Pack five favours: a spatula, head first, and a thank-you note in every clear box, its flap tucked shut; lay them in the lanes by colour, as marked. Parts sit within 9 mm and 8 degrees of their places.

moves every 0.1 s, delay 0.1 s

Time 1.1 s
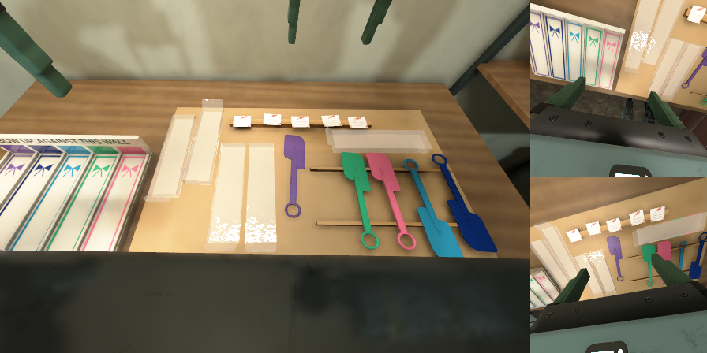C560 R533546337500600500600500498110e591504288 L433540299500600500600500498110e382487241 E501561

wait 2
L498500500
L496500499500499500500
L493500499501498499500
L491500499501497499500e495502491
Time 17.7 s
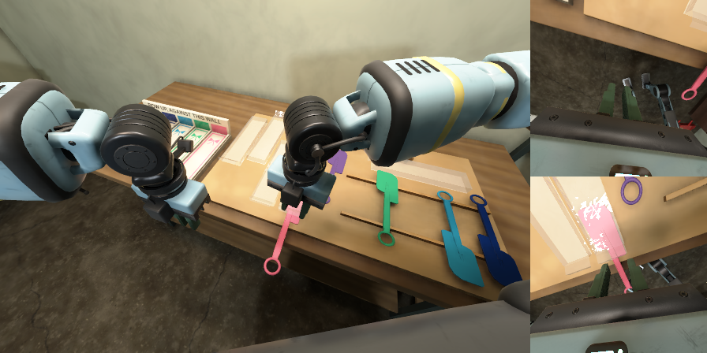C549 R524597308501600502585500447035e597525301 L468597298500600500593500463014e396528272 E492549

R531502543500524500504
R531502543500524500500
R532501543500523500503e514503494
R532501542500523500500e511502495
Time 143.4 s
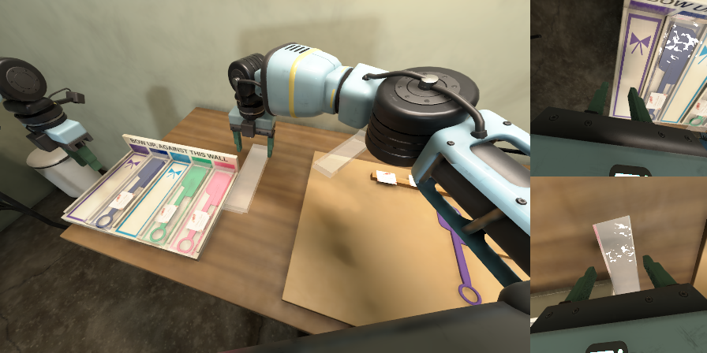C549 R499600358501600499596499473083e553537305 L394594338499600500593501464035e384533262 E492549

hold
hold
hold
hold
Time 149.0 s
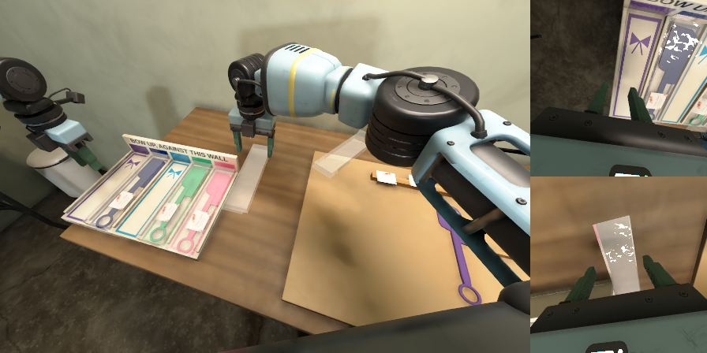C549 R499600358501600499596499473083e553537305 L394594338499600500593501464035e384533262 E492549

hold
hold
hold
hold
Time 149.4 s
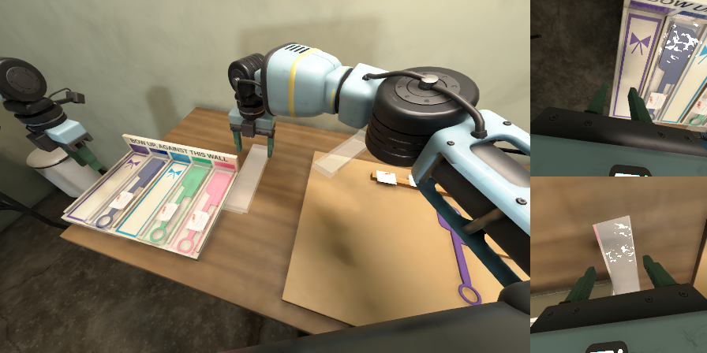C549 R499600358501600499596499473083e553537305 L394594338499600500593501464035e384533262 E492549

hold
hold
hold
hold
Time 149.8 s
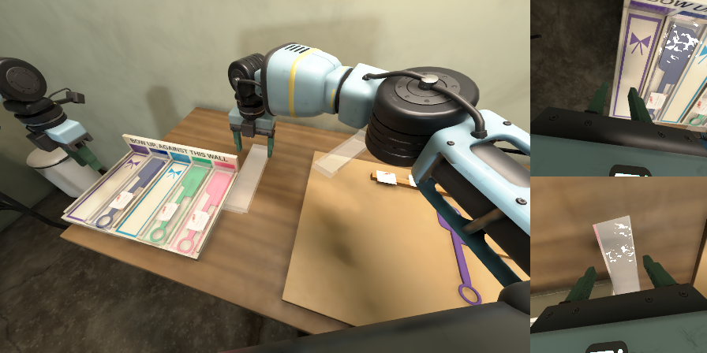C549 R499600358501600499596499473083e553537305 L394594338499600500593501464035e384533262 E492549

hold
hold
hold
hold
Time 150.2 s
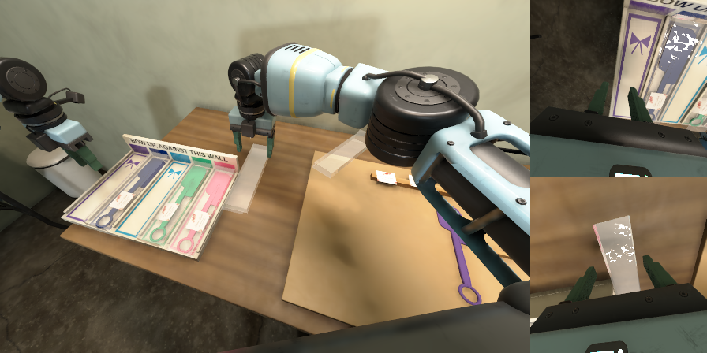C549 R499600358501600499596499473083e553537305 L394594338499600500593501464035e384533262 E492549

hold
hold
hold
hold
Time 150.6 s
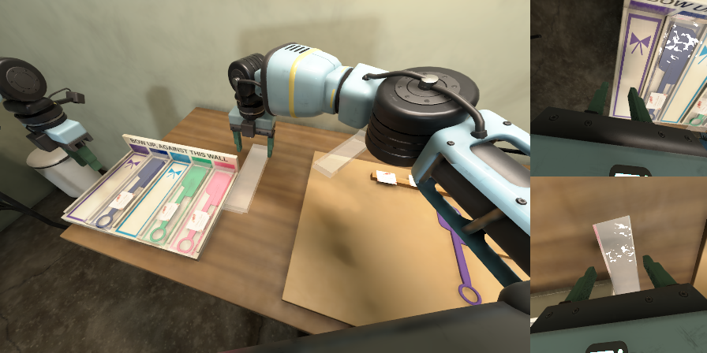C549 R499600358501600499596499473083e553537305 L394594338499600500593501464035e384533262 E492549

hold
hold
hold
hold
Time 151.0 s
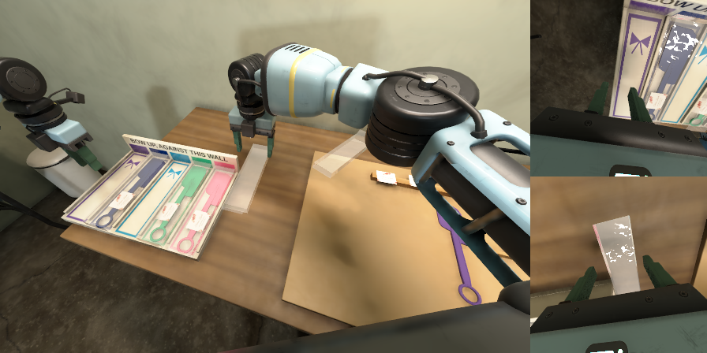C549 R499600358501600499596499473083e553537305 L394594338499600500593501464035e384533262 E492549

hold
hold
hold
hold
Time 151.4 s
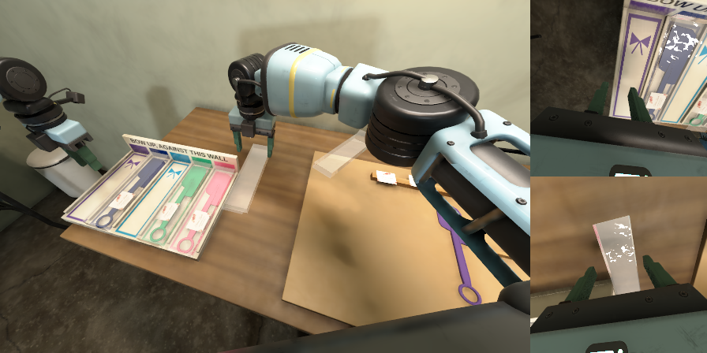C549 R499600358501600499596499473083e553537305 L394594338499600500593501464035e384533262 E492549

hold
hold
hold
hold
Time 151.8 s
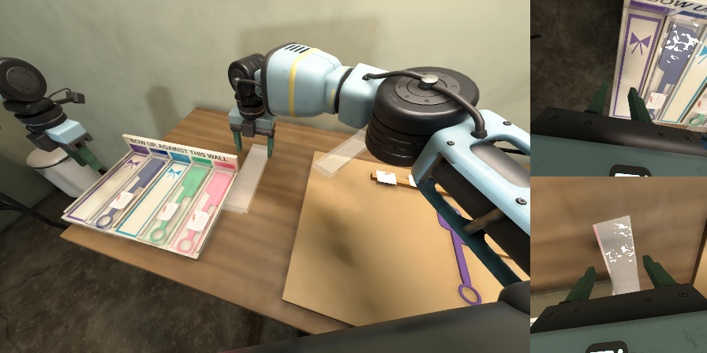C549 R499600358501600499596499473083e553537305 L394594338499600500593501464035e384533262 E492549

hold
hold
hold
hold
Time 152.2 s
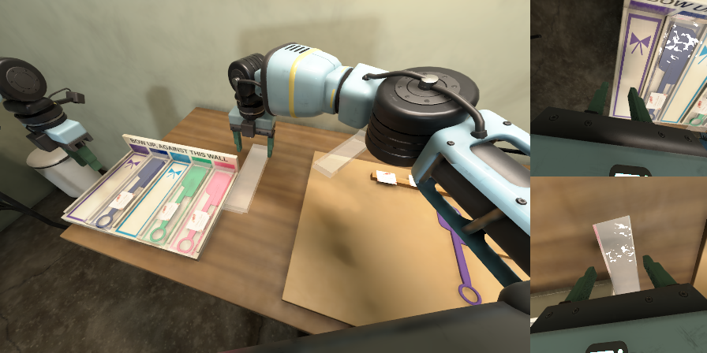C549 R499600358501600499596499473083e553537305 L394594338499600500593501464035e384533262 E492549

hold
hold
hold
hold
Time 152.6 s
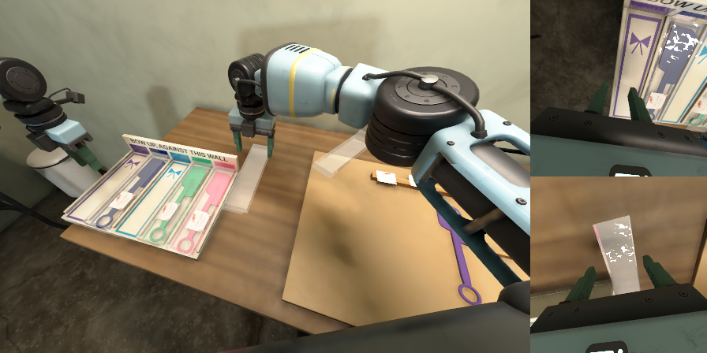C549 R499600358501600499596499473083e553537305 L394594338499600500593501464035e384533262 E492549

hold
hold
hold
hold
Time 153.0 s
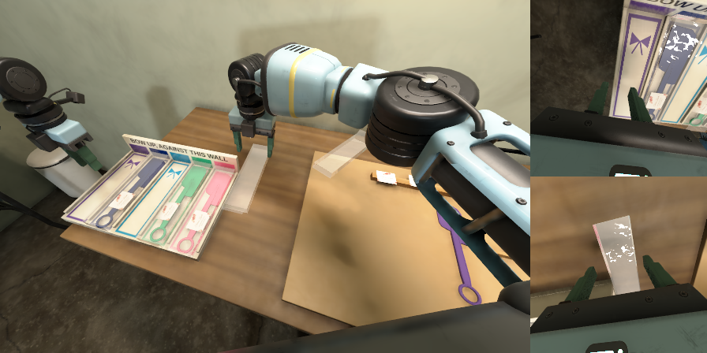C549 R499600358501600499596499473083e553537305 L394594338499600500593501464035e384533262 E492549

hold
hold
hold
hold
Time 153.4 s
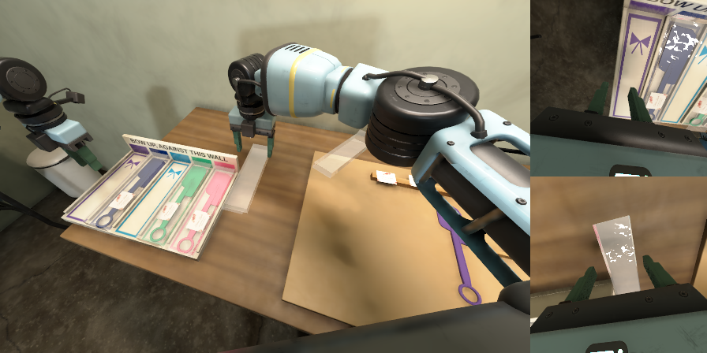C549 R499600358501600499596499473083e553537305 L394594338499600500593501464035e384533262 E492549

hold
hold
hold
hold
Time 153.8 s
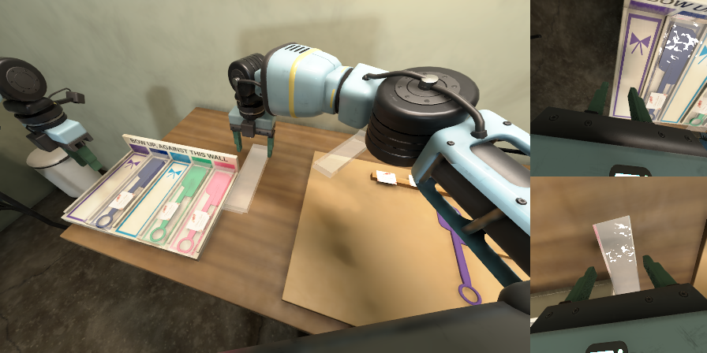C549 R499600358501600499596499473083e553537305 L394594338499600500593501464035e384533262 E492549

hold
hold
hold
hold
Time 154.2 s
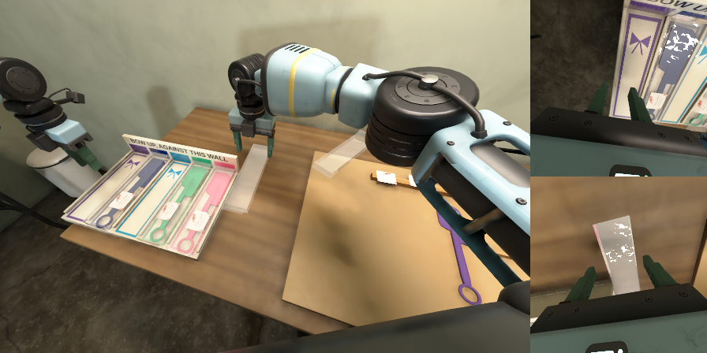C549 R499600358501600499596499473083e553537305 L394594338499600500593501464035e384533262 E492549

hold
hold
hold
hold
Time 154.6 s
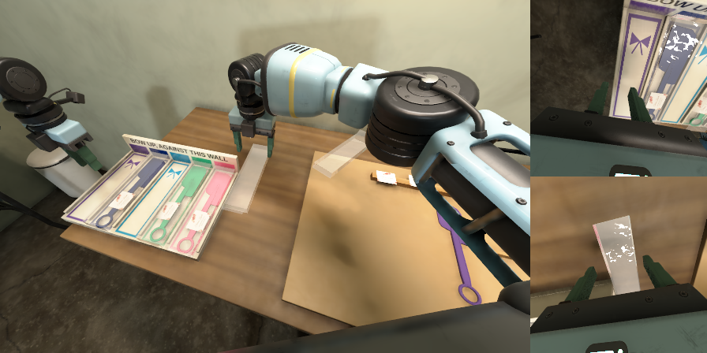C549 R499600358501600499596499473083e553537305 L394594338499600500593501464035e384533262 E492549

hold
hold
hold
hold
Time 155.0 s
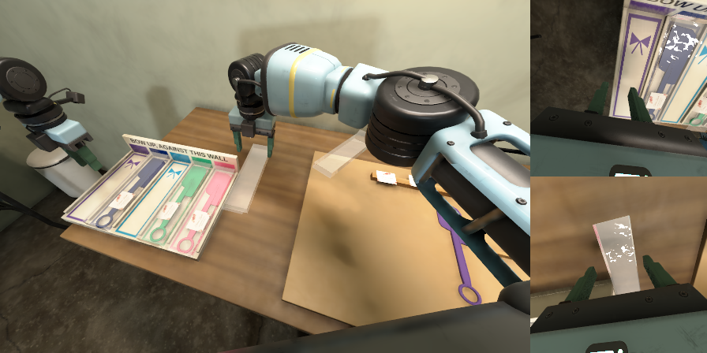C549 R499600358501600499596499473083e553537305 L394594338499600500593501464035e384533262 E492549

hold
hold
hold
hold
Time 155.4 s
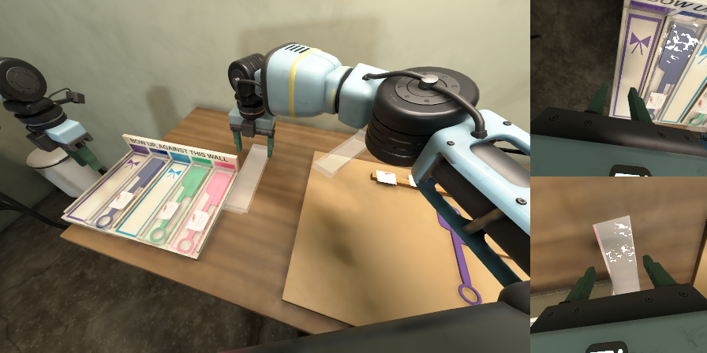C549 R499600358501600499596499473083e553537305 L394594338499600500593501464035e384533262 E492549

hold
hold
hold
hold
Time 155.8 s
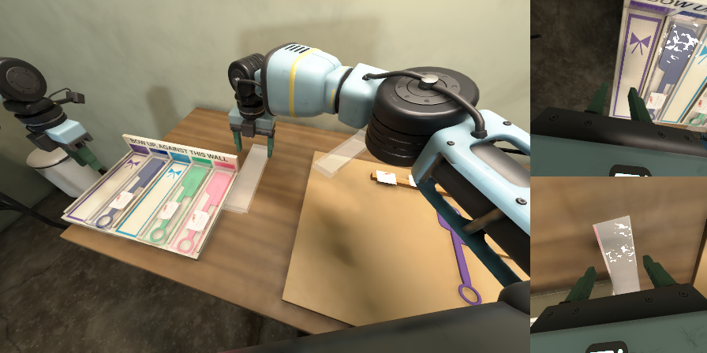C549 R499600358501600499596499473083e553537305 L394594338499600500593501464035e384533262 E492549

hold
hold
hold
hold
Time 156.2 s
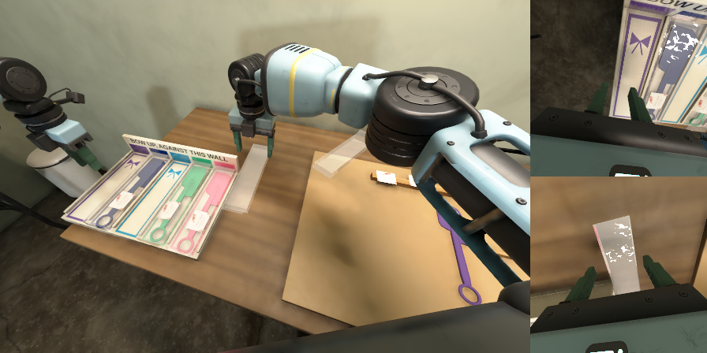C549 R499600358501600499596499473083e553537305 L394594338499600500593501464035e384533262 E492549

hold
hold
hold
hold
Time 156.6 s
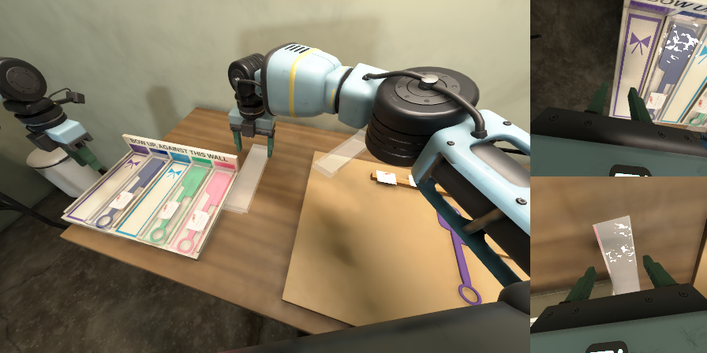C549 R499600358501600499596499473083e553537305 L394594338499600500593501464035e384533262 E492549

hold
hold
hold
hold
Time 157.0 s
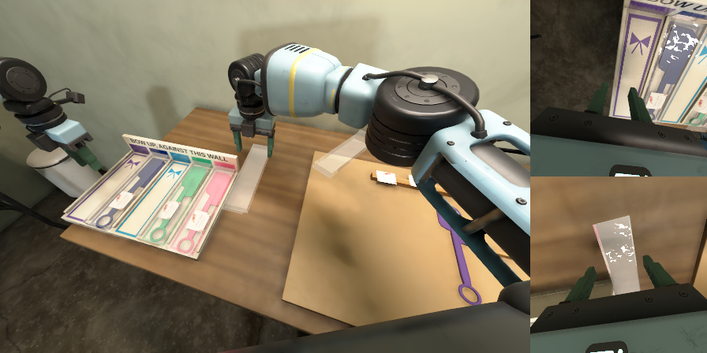C549 R499600358501600499596499473083e553537305 L394594338499600500593501464035e384533262 E492549

hold
hold
hold
hold
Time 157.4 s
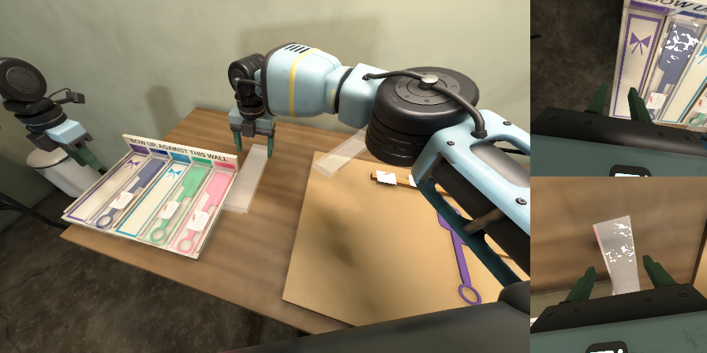C549 R499600358501600499596499473083e553537305 L394594338499600500593501464035e384533262 E492549

hold
hold
hold
hold
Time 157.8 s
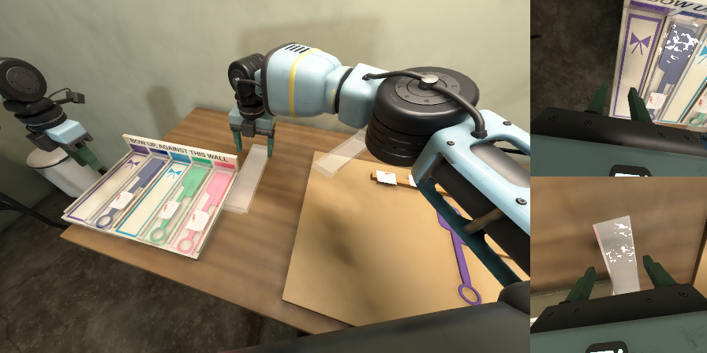C549 R499600358501600499596499473083e553537305 L394594338499600500593501464035e384533262 E492549

hold
hold
hold
hold
